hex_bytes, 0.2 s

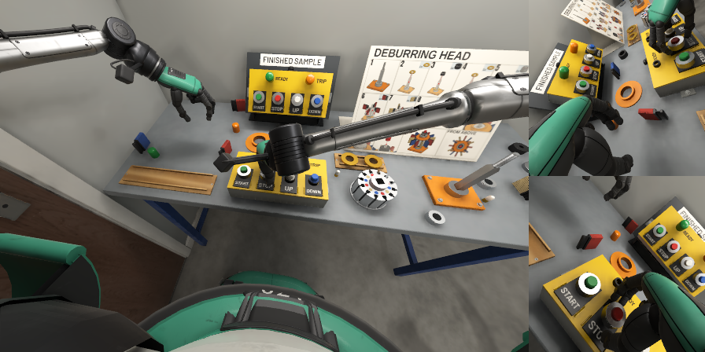R 0 389 280, 0 100 0, -19 0 98, 45, tips 15 17 124, 24 76 125, 6 77 125, -10 39 63, -21 39 57. L -206 331 453, -1 100 -1, -97 -1 -23, 46, tips 15 -16 124, 24 -77 126, 6 -77 126, -10 -40 66, -21 -39 60. Base. Head 9 49. Camera 464, -1 82 57, 100 2 0

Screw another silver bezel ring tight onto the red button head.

7FE7F88098067FB31C88E8008008008008008008008008008017FF8177FA80180E80080080080080080085F800800800800800800800800800800800800800800800800800800800800
